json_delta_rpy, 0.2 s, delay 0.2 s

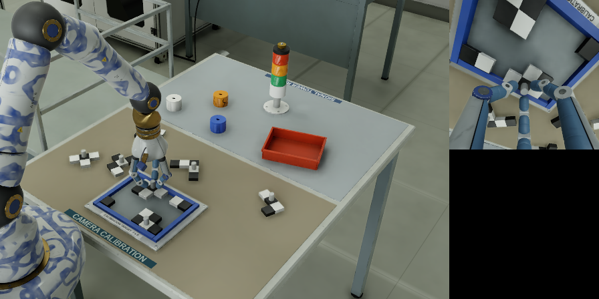R 472 49 39, 0 -2 -100, -17 98 -2, 25, tips 0 -20 147, 18 10 147, -18 10 147. Base. Camera -196 -884 985, 57 57 -60, 72 -70 2

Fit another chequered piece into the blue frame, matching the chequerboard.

{"arm": {"position": {"x": 21.3, "y": 27.2, "z": 13.2}, "rotation": {"roll": 0.0, "pitch": 0.2, "yaw": 1.8}, "grip": 0.19}}
